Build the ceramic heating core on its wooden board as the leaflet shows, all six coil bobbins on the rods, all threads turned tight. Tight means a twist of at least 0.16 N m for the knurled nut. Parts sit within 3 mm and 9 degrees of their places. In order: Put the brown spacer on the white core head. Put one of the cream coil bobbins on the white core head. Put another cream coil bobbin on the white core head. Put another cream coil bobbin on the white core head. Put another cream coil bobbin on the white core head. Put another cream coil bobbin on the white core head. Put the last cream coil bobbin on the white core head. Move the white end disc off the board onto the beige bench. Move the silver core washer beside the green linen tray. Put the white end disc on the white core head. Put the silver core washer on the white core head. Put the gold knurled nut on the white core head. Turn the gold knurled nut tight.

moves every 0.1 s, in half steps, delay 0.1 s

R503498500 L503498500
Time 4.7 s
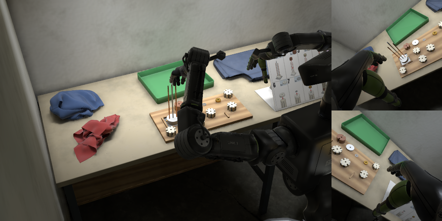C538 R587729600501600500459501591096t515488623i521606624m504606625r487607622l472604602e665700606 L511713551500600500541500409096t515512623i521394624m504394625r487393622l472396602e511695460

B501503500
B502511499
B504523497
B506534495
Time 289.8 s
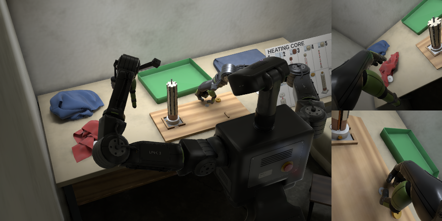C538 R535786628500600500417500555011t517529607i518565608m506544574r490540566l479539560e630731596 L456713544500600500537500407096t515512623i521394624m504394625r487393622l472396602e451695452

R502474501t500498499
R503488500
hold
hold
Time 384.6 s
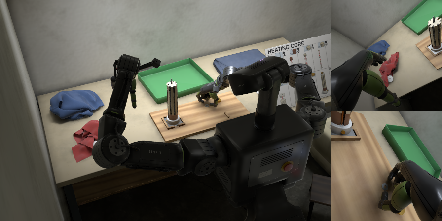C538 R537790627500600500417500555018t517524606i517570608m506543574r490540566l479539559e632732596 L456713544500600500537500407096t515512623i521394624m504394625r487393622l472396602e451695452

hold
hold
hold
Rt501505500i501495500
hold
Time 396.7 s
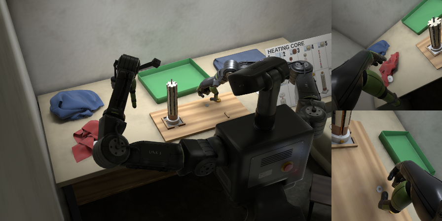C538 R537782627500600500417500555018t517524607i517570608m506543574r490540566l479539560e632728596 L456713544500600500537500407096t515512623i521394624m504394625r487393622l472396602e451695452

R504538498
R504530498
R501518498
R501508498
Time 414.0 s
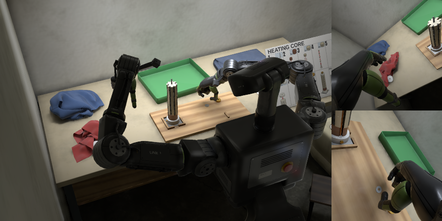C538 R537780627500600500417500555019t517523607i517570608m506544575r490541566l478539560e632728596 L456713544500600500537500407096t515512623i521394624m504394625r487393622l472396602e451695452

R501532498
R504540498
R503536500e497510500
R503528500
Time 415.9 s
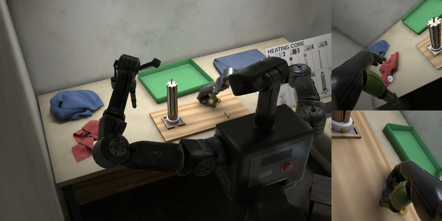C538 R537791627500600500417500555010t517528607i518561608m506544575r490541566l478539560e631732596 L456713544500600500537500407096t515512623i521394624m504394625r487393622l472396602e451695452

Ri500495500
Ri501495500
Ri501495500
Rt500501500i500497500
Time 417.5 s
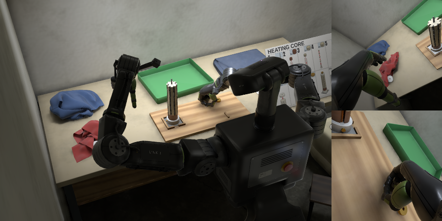C538 R537791627500600500417500555000t517540607i519552609m507543574r490540566l479539560e631732596 L456713544500600500537500407096t515512623i521394624m504394625r487393622l472396602e451695452

R503478500t500492500i499508500
R503468500t500488500i498516500
R502462497t500487501i498517500
R501462498
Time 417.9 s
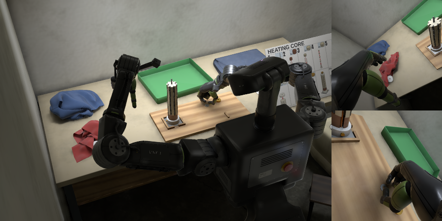C538 R537785627500600500417500555011t517528607i518565608m507544575r490540566l479539560e632729596 L456713544500600500537500407096t515512623i521394624m504394625r487393622l472396602e451695452

R503466500t500495500
R503474500
R503486500t500499499
hold
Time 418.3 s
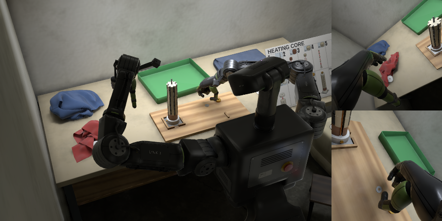C538 R537780627500600500417500555018t517524607i517570608m507544575r490540566l479539560e632727596 L456713544500600500537500407096t515512623i521394624m504394625r487393622l472396602e451695452

hold
R501514498
R501532498
R503540500
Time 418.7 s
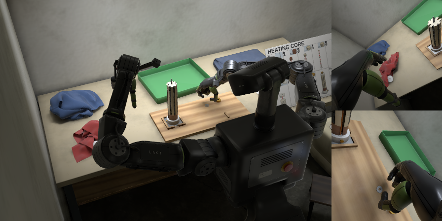C538 R537784627500600500417500555018t517524606i517570608m507544575r490540566l479539560e631729596 L456713543500600500537500407096t515512623i521394624m504394625r487393622l472396602e451695452

R503538500
R503530500
R501518498
hold
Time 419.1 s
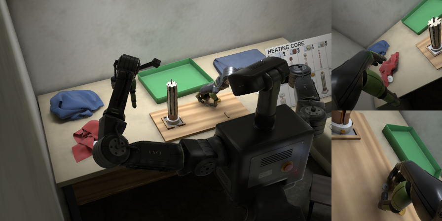C538 R537791627500600500417500555018t517524606i517570608m507544575r490540566l479539560e631733596 L456713544500600500537500407096t515512623i521394624m504394625r487393622l472396602e451695452

R504500498
hold
hold
Rt500505500i500495500
hold
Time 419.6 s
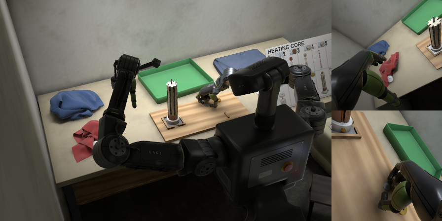C538 R537791627500600500417500555018t517524606i517570608m507544575r490540566l479539560e631733596 L456713544500600500537500407096t515512623i521394624m504394625r487393622l472396602e451695452

Ri500495500
Ri501495500
Rt500501500i500495500
Rt501502500i501495500
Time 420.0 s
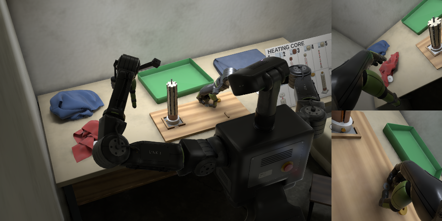C538 R537791627500600500417500555010t517529606i518563608m507544575r490540566l479539560e631733596 L456713544500600500537500407096t515512623i521394624m504394625r487393622l472396602e451695452

Rt500503500i500495500
Rt500504500i501495500
Rt500504500i501495500
Rt500504500i501495500
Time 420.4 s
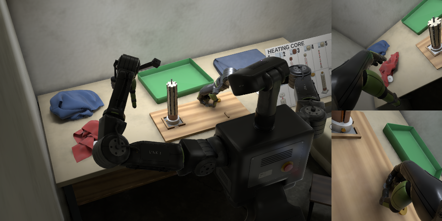C538 R537791627500600500417500555005t517531606i518558608m507544575r490540566l479539560e631733596 L456713544500600500537500407096t515512623i521394624m504394625r487393622l472396602e451695452

Rt500503500i500495500
Rt500503500i500496500
Rt500503500
Rt500501499i500498499m500500499r500500499
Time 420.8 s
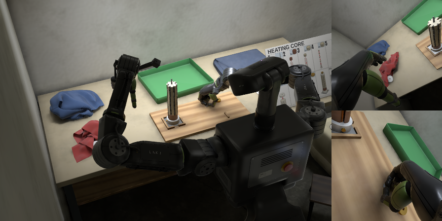C538 R537791627500600500417500555000t517536607i519552608m507543574r490540566l479539560e631733596 L456713544500600500537500407096t515512623i521394624m504394625r487393622l472396602e451695452

Rt500503498i501496497m500500497r500500497l500500498
Rt500503498i501496497l500500497
Rm500500497r500500497
Rt500501500i500499500m500500497r500500497l500500497
Rm500500497
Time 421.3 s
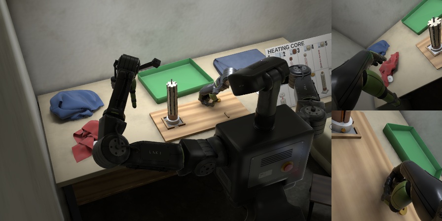C538 R537791627500600500417500555000t517538605i520550607m507544571r491540562l479539556e631733596 L456713544500600500537500407096t515512623i521394624m504394625r487393622l472396602e451695452

R501496498
R501486498t500498500i499504500m499500500r499500500l500500501e499484502
R503472500t500493499i498513501m499500502r500500502e501482498
R503464500t500489500i498519501m500500505l500500502e502484501
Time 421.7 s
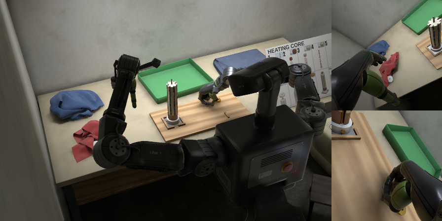C538 R537789627500600500417500555000t517536605i519554607m506544569r490540562l479539556e631731596 L456713544501600500537499407096t515512623i521394624m504394625r487393622l472396602e451695452

R503460500t500488502m500500505r500500502l500500502
R501466498t500491503i499509500m500500502r500500502
R503468500t499496501m500500501l500500502
R503480500t500499499r500500502
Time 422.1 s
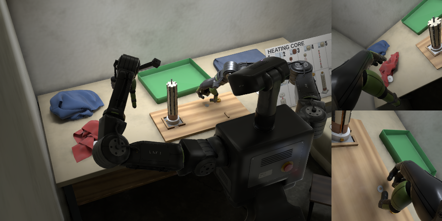C538 R537781627500600500417500555018t517524608i517570608m506543573r490540564l478539558e632727596 L456713544500600500537500407096t515512623i521394624m504394625r487393622l472396602e451695452

R503492500t500500499
Rl501500501
hold
R502500497
R502514497
R504532498
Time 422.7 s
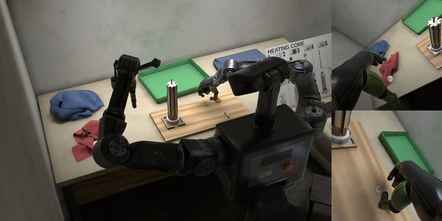C538 R537781627500600500417500555018t517524606i517570608m506543574r490540566l479539559e632728596 L456713544500600500537500407096t515512623i521394624m504394625r487393622l472396602e451695452

R504538498
R504536498
R503528500
R501518498
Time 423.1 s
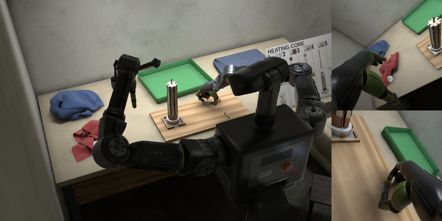C538 R538789627500600500417500555018t517524606i517570608m506543574r490540566l479539559e632732596 L456713544500600500537500407096t515512623i521394624m504394625r487393622l472396602e451695452

R501508498
hold
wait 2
Rt500505500i500495500
hold
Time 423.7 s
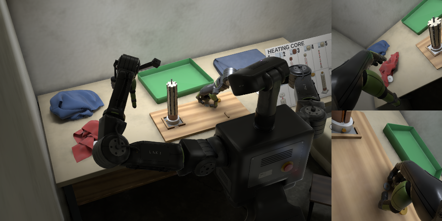C538 R537791627500600500417500555018t517524606i517570608m506543574r490540566l479539559e631733596 L456713544500600500537500407096t515512623i521394624m504394625r487393622l472396602e451695452

Ri501495500
Ri501495500
Ri501495500
Rt500497500i500495500
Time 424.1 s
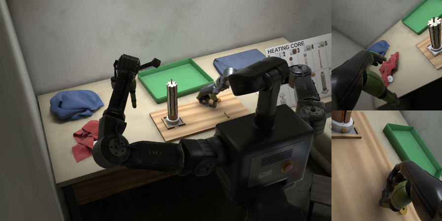C538 R537791627500600500417500555010t517529607i518564608m506543574r490540566l479539559e631733596 L456713544500600500537500407096t515512623i521394624m504394625r487393622l472396602e451695452

Rt500496500i500495500
Ri500495500
Ri501494500
Ri501494500
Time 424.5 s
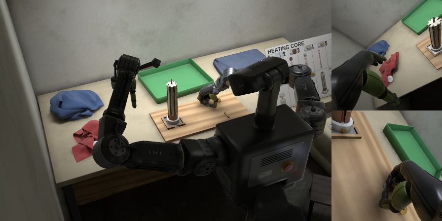C538 R537791627500600500417500555010t517526606i518558608m506543574r490540566l479539559e631733596 L456713544500600500537500407096t515512623i521394624m504394625r487393622l472396602e451695452

Ri501494499
Rt500503499i500498498
Rt500505500i500498499
Ri500499500
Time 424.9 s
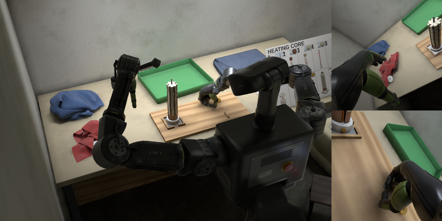C538 R537791627500600500417500555007t517526606i519552608m506543574r490540566l479539559e631733596 L456713544500600500537500407096t515512623i521394624m504394625r487393622l472396602e451695452

Rt500505500
Rt500505500
Rt500505500
Rt500505500
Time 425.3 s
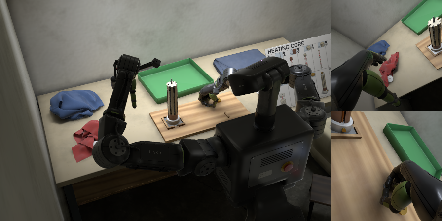C538 R537791627500600500417500555000t517533606i519551608m506543574r490540566l479539559e631733596 L456713544500600500537500407096t515512623i521394624m504394625r487393622l472396602e451695452

Rt500505500
Rt500505500
Rt500505500
Rt500505500
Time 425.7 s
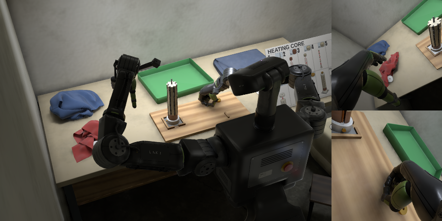C538 R537791627500600500417500555000t517538607i519551608m506543574r490540566l479539559e631733596 L456713544500600500537500407096t515512623i521394624m504394625r487393622l472396602e451695452

Rt501501499i501498499
R503492500t501499499i500499499
R503480500t500493500i499507500
R503468500t499487500i498516500e502478501
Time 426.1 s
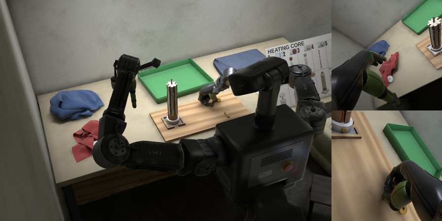C538 R537791627500600500417500555000t517539607i520552608m506543574r490540566l479539559e632733596 L456713544500600500537500407096t515512623i521394624m504394625r487393622l472396602e451695452

R502462497t499486501i498517500
R502462497
R503464500t500495500i499505500
R503474500t500498499
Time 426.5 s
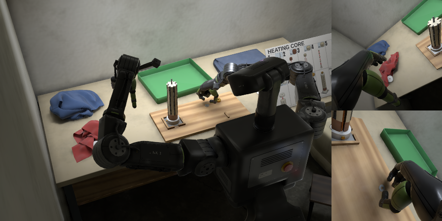C538 R537783627500600500417500555016t517525607i517569608m506543574r490540566l479539559e632728596 L456713543500600500537500407096t515512623i521394624m504394625r487393622l472396602e451695452

R501486498
hold
hold
R503498500
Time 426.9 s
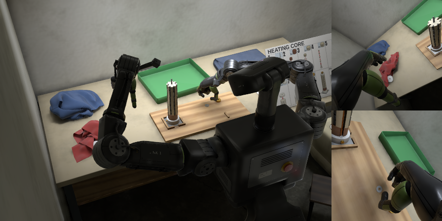C538 R537780627500600500417500555018t517524606i517570608m506543574r490540566l479539559e632727596 L456713544500600500537500407096t515512623i521394624m504394625r487393622l472396602e451695452

R503506500
R502522501
R502536501
R500540500
R500534500
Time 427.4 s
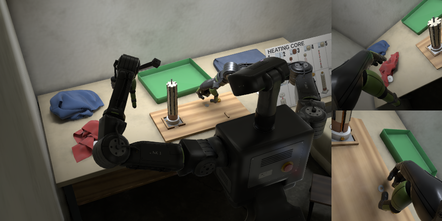C538 R537786627500600500417500555018t517524606i517570608m506543574r490540566l479539559e631731596 L456713544500600500537500407096t515512623i521394624m504394625r487393622l472396602e451695452

R503524500
R503512500
hold
hold
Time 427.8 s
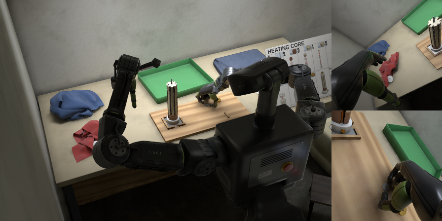C538 R537791627500600500417500555018t517524606i517570608m506543574r490540566l479539559e631732596 L456713544500600500537500407096t515512623i521394624m504394625r487393622l472396602e451695452

hold
Rt501505500i501495500
hold
Ri501495500
Ri500495500
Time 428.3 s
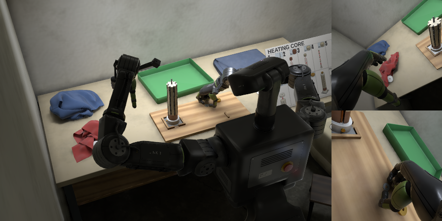C538 R537791627500600500417500555011t517528606i518565608m506543574r490540566l479539559e631733596 L456713544500600500537500407096t515512623i521394624m504394625r487393622l472396602e451695452

Rt500501500i500495500
Rt499497500i500495500
Ri501495500
Ri501495500
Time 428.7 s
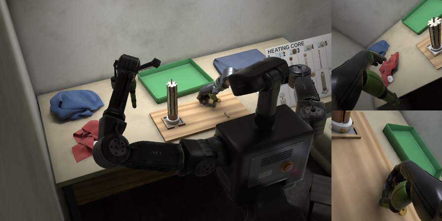C538 R537791627500600500417500555010t517527606i518559608m506543574r490540566l479539559e631733596 L456713544500600500537500407096t515512623i521394624m504394625r487393622l472396602e451695452

Ri501495500
Rt500499500i500495500
Ri500495500
Rt501503500i500498499
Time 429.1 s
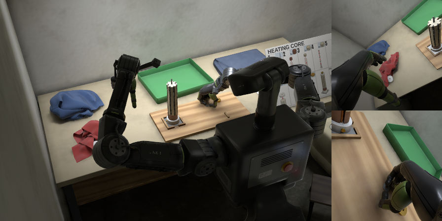C538 R537791627500600500417500555008t517526606i519554608m506543574r490540566l479539559e631733596 L456713544500600500537500407096t515512623i521394624m504394625r487393622l472396602e451695452

Rt501506499i501497498m500500497r500500497l500500498
Rt500505500i500498500m500500501r500500501l499500500
Rt500505500m500500501r500500501l500500501
Rt500505500l500500501
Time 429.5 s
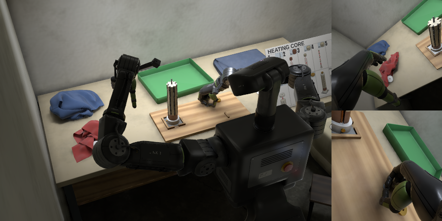C538 R537791627500600500417500555002t517531606i519551608m507543573r490540565l478539559e631733596 L456713544500600500537500407096t515512623i521394624m504394625r487393622l472396602e451695452

Rt500505500
Rt500505500i500500499
Rt500505500
Rt500505500
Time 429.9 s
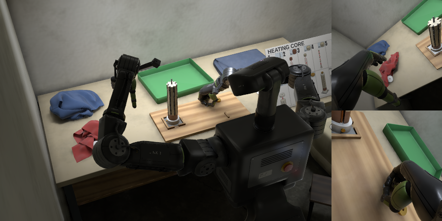C538 R537791627500600500417500555000t517536606i519551608m507543574r490540566l479539560e631733596 L456713544500600500537500407096t515512623i521394624m504394625r487393622l472396602e451695452

Rt500505500
Rt500505500
Rt500501499i500497499m500500499r500500499
R501492498t500499499i500499499
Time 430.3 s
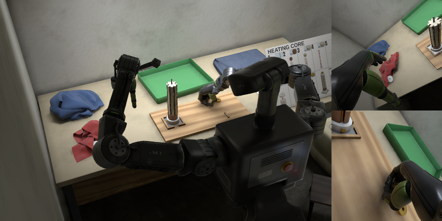C538 R537791627500600500417500555000t517541607i519552608m507543574r490540566l479539560e631733596 L456713544500600500537500407096t515512623i521394624m504394625r487393622l472396602e451695452

R503478500t500493500i499507500
R503468500t500487500i498516500m500500501r500500501
R504462498t500486501i498517500e502478501
R502462497e497474500
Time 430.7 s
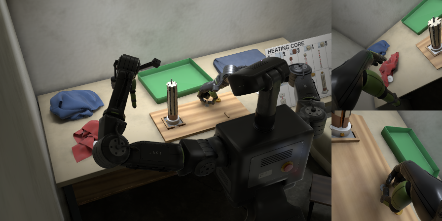C538 R537787627500600500417500555006t517532607i518562608m507543574r490540566l479539559e631731596 L456713544500600500537500407096t515512623i521394624m504394625r487393622l472396602e451695452

R501464498t500494500
R501476498t500498499i500502500
R503486500
hold
